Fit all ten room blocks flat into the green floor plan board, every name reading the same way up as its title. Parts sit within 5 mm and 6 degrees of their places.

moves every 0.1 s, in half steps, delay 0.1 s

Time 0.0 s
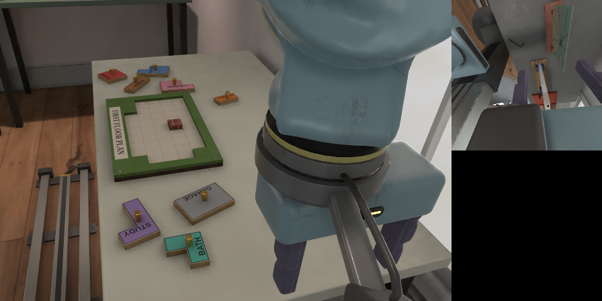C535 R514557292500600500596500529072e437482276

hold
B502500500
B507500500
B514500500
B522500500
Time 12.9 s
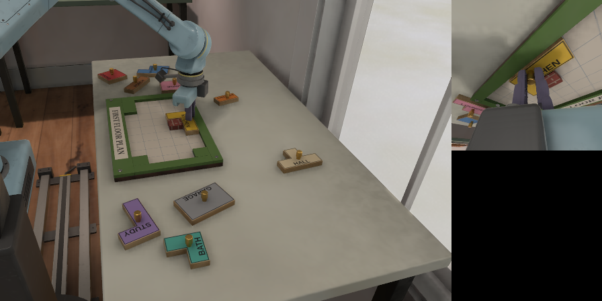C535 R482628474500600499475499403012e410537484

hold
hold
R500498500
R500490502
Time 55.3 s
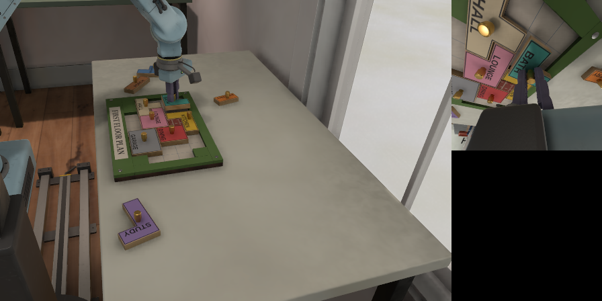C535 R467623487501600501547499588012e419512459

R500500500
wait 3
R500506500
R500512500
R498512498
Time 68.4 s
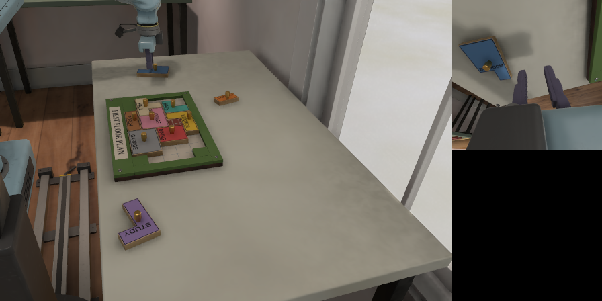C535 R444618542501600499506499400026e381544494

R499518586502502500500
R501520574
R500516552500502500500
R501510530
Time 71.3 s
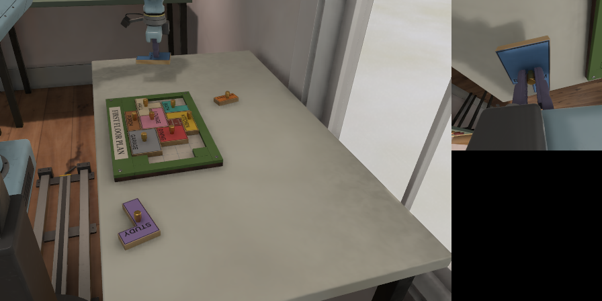C535 R449611541500600500509500400012e387544493

R525498403498494500500e489454478
R526500401498494498500
R526500401500496498500
R526500401500496500500
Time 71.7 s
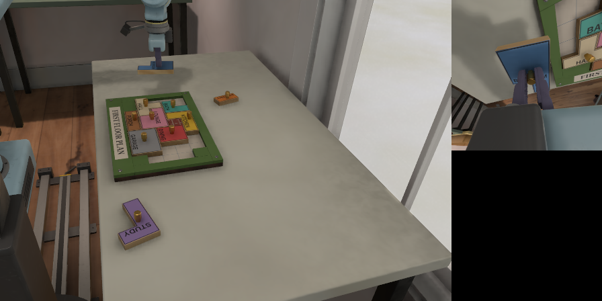C535 R454611520500600500513500401012e385532488

R526498401498494500500
R524498401498494500500e517466475
R524500401500494500500
R527500403500494500500
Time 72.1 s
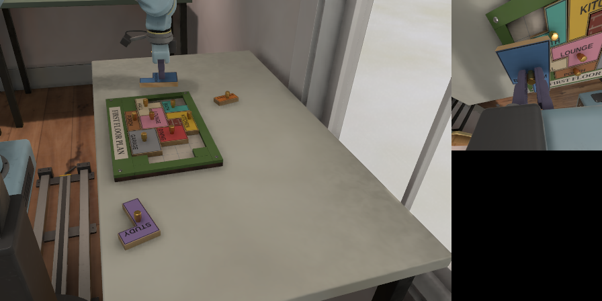C535 R460611498500600500517500401012e388523482

R527498403498494500500
R525500403498494500500
R524500401500496500500e535476469
R526498401500496500500
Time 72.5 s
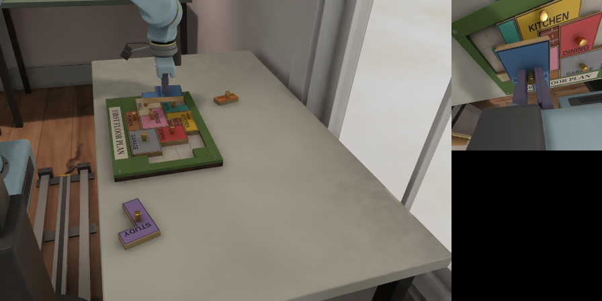C535 R465611476500600500522500402012e395516475

R525498403500494500500
R525502405498494498500
R525506407498496498500
R523518415500494500500
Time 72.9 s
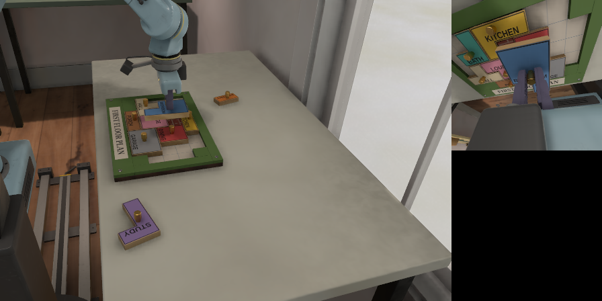C535 R470611455501600499526499403012e404511466

R519530425500494500500
R514542441500496500500e550516488
R510546456
R509536470500498500500
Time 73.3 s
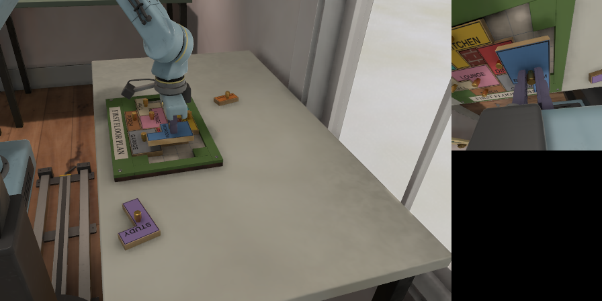C535 R474619439501600500529499404012e416511460

R505522482
R502510492
hold
hold
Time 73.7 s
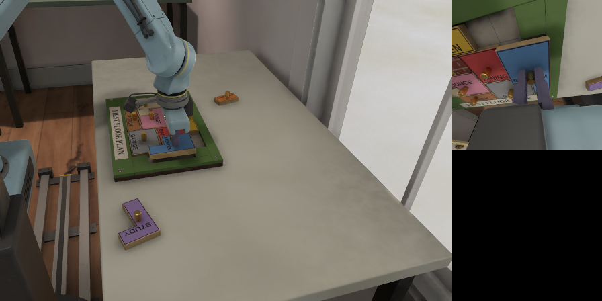C535 R475623436501600500530499405012e421514459

hold
R500506500
R498512500
R498512502498500500500
R496508504
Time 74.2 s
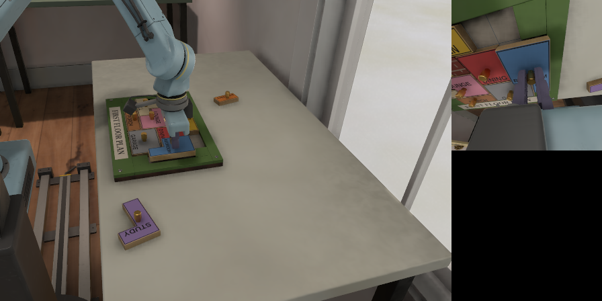C535 R474625436501600499530499405012e422515459

R496508502
R498510500
R500510500
R502508500
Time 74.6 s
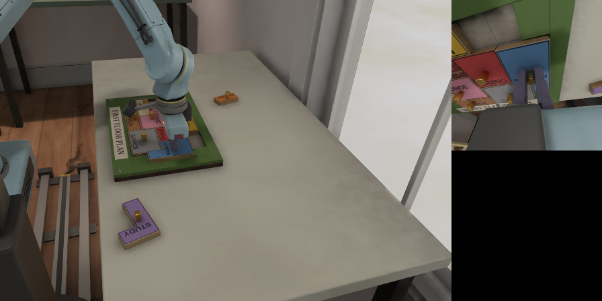C535 R474627436501600499530499405012e422516460

R500506500
R500502500
hold
hold
R500502500500500500514
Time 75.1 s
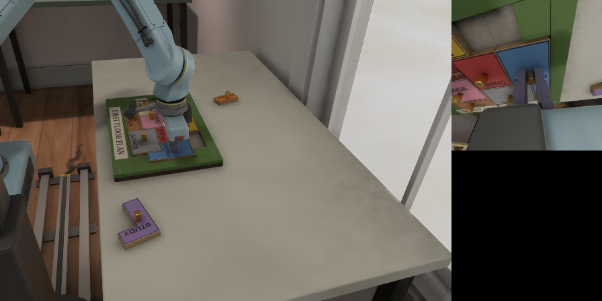C535 R474628436501600499530499405012e423516460

hold
hold
hold
R500494500
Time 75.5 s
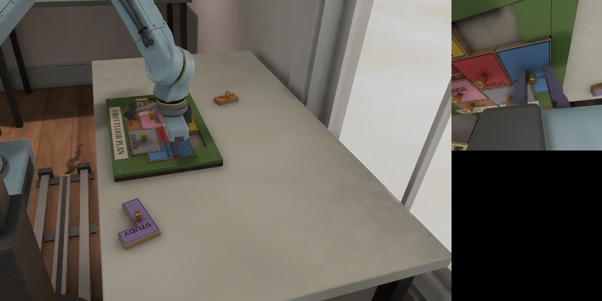C535 R474628436501600499530499405026e423517460

R498486502
R498474502
R500462498
R500462486500506500500
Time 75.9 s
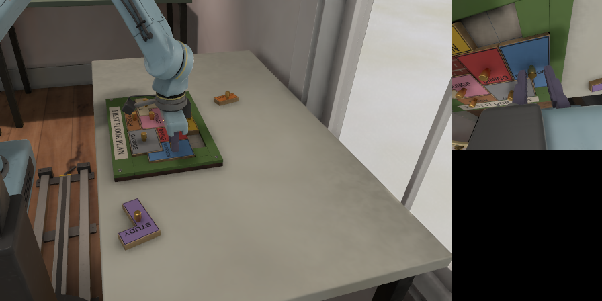C535 R474624437501600499530499405026e421515460

R495470470500514500500
R492484450500520500500
R492494430500528500500
R489498416500534500500e525496477
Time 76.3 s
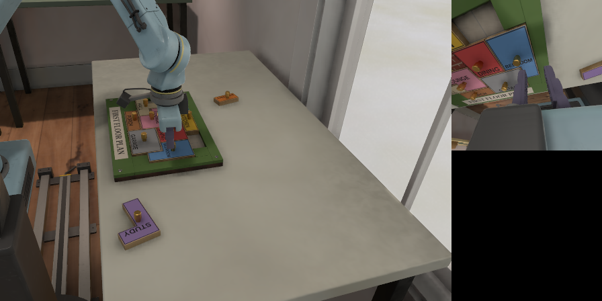C535 R472618428501600499518499402026e420510456

R487500408500536500500e529498473
R487502404500538500500
R489502404500538500500
R487504404500538500500
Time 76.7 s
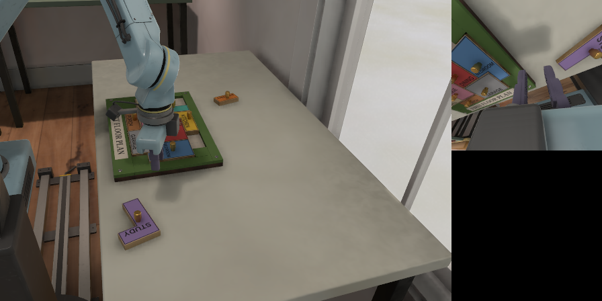C535 R469618408501600499490499401026e426509449

R487510406500538500500
R489516412500536500500
R489518424498532500500
R492518442498524500500
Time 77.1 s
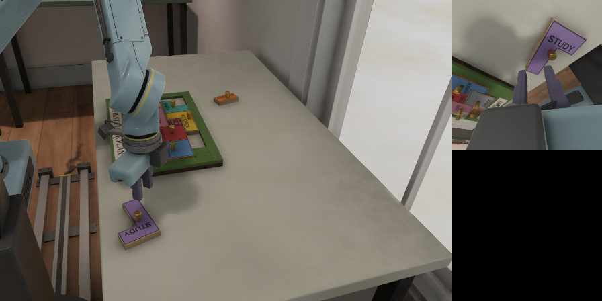C535 R466621388501600499463499407026e436511439

R495512464500516500500
R497506482500508500500
R498502494
hold
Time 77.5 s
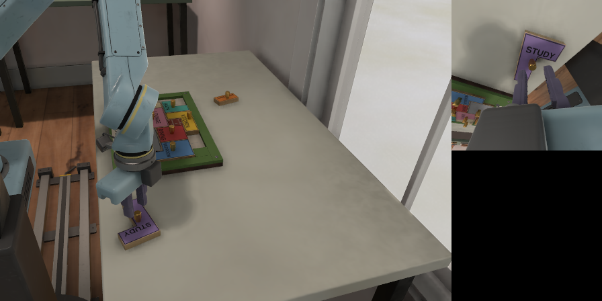C535 R465623381500600499453499412026e441513434

R500500500
Re502506506
hold
hold
R500512500
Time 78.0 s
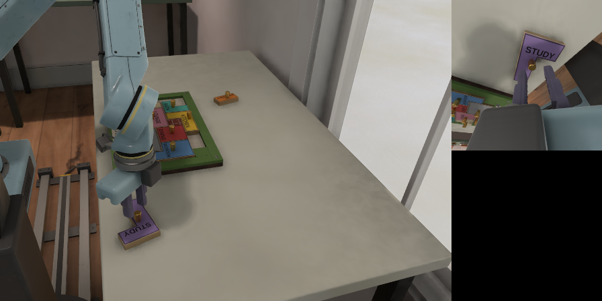C535 R465623381500600499453499412026e442514434

R502524500
R502532498
R500532498500500500474
R498522498
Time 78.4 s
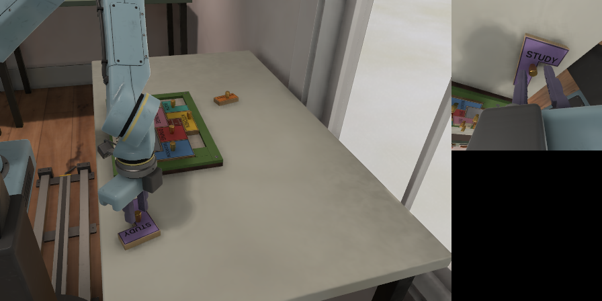C535 R465628381500600499453499412026e445517434

R498510498
R498504498
hold
hold
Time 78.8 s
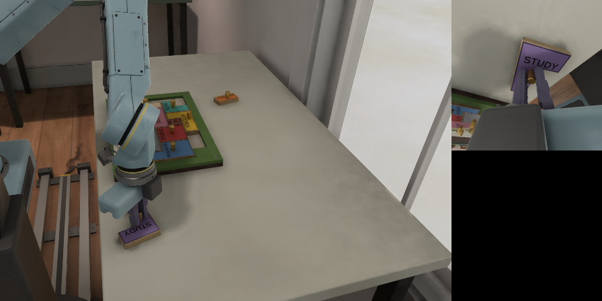C535 R465630380500600499453499412012e447519433

hold
hold
R500488506500498500500
R500472514500494500500
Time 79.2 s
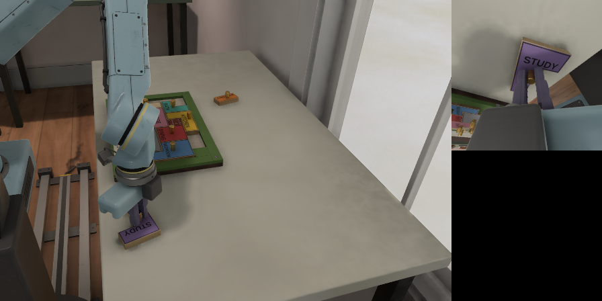C535 R465630380500600499453499412012e447519433

R499450526500490500500
R499434538500484500500
R498430554500478500500
R498436568500476500500
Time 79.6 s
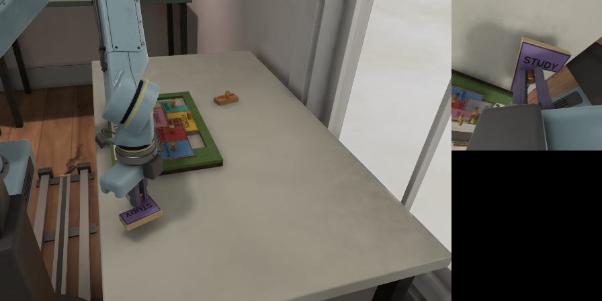C535 R465621386501600499460499408012e437511437

R497458580500474500500e430474545
R497478592500472500500
R497494598500472500500
R495498598500472500500
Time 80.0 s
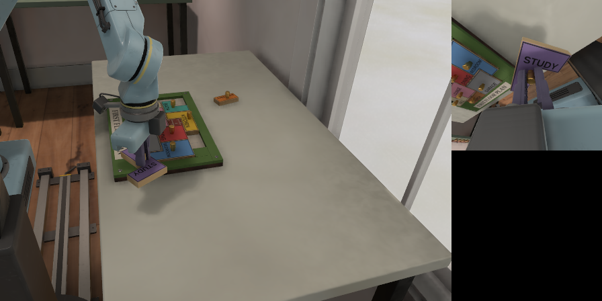C535 R465611403501600498479499402012e421504446

R496500602500472500500
R498500602502472500500
R498500602502472500500e459508537
R496500600500472500500e459512539
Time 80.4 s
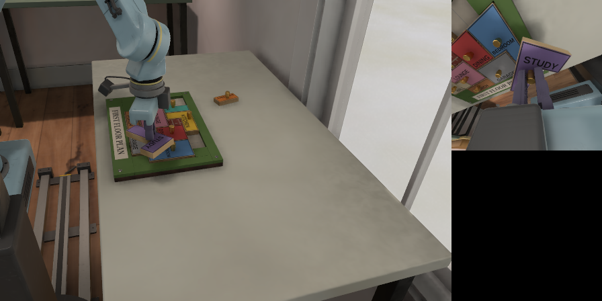C535 R464610426501600499501499400012e411504455

R496500602500472500500e461514535
R498500600500472500500
R498500600500472500500
R496500600500472500500
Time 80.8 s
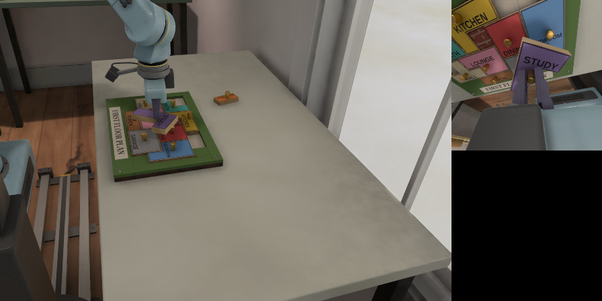C535 R464610448501600499522499402012e402507463

R496500600502474500500
R496500602502472500500
R498500600500472500500
R497500598500472500500e487528530
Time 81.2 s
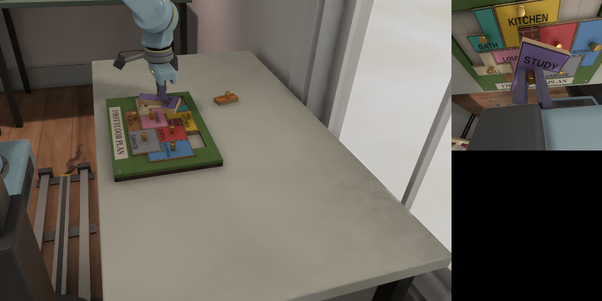C535 R463610470501600499542499409012e397510469

R497500592500472500500e489528528
R497500586500474500500e495524522
R498502570502476500500e501520518
R498506558502478500500
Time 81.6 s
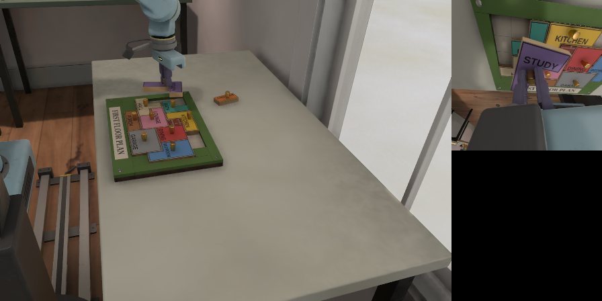C535 R463610491501600499560498420012e395516475

R498518544500482500500
R499530532500488500500
R501542518500492500500
R500546506
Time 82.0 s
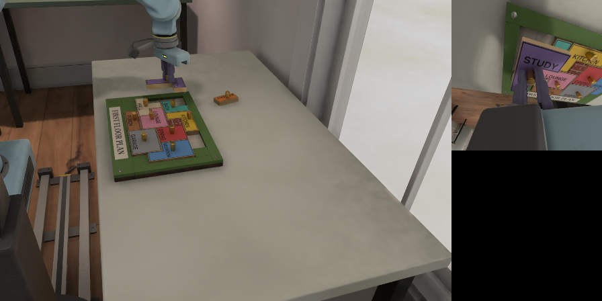C535 R463614501501600499570499429012e396521479

R500538500
R500522500
R500510500
hold
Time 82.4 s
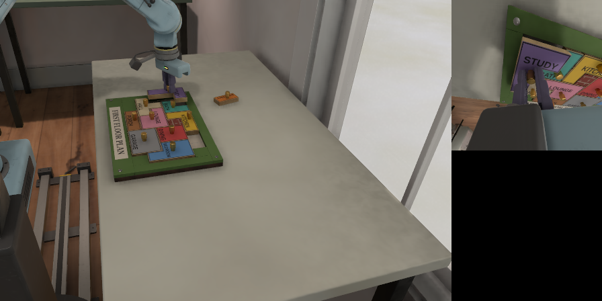C535 R463622502501600499572499430012e398525481

hold
hold
R500506500
R500512500502500500500
R498512496
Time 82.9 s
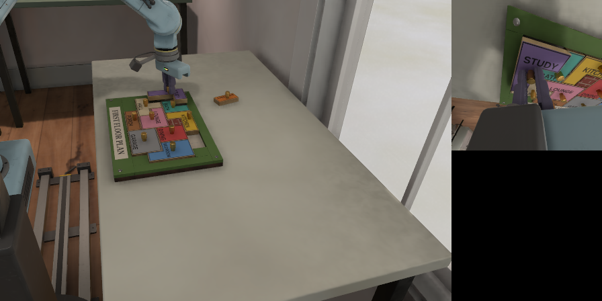C535 R463623502501600499572499430012e398526481

R498508492
R498508496
R500510498
R500512500
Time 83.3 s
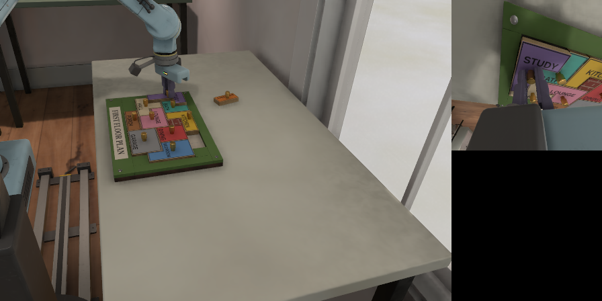C535 R463626501501600500572499430012e399526481

R502510502
hold
R500502500
hold
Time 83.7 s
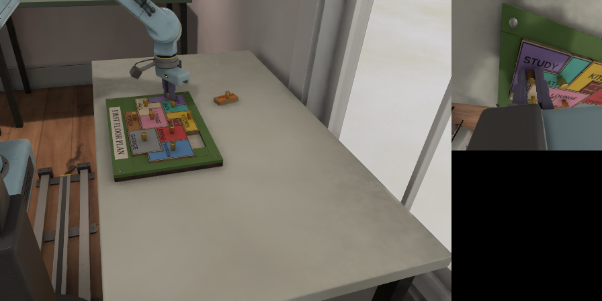C535 R463627502501600500572499430012e400527482

hold
R500502500500498500514
hold
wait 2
R498494500
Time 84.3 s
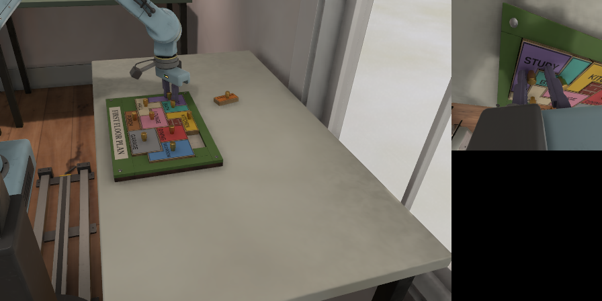C535 R463628502501600500572499431026e400527482

R498486502500502500500
R498474504
R502462504
R514462503
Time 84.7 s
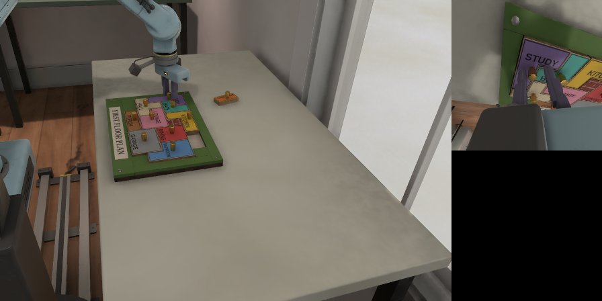C535 R462625502501600500572499430026e399526481

R528472507
R547484514
R565494518500498500500e544534506
R579500521e558546508
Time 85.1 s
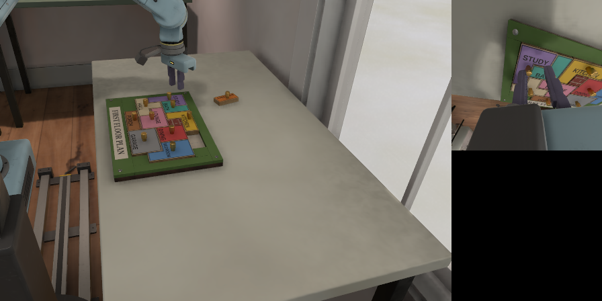C535 R469618504502600500572499430026e402525480

R585502525e568552504
R589504525500498500500e574558497
R589512525e578566495
R583516523e574568491
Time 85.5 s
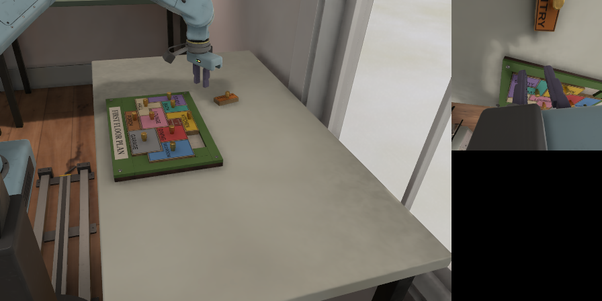C535 R487618508501600500573499431026e416537480

R571520519
R553518516
R534512511
R518506505
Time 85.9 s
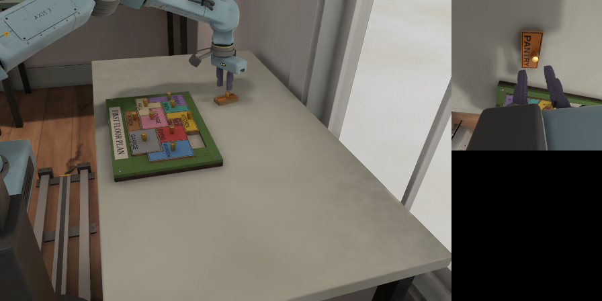C535 R502622512501600499573499432026e431551478

R508504502500498500500
hold
hold
hold
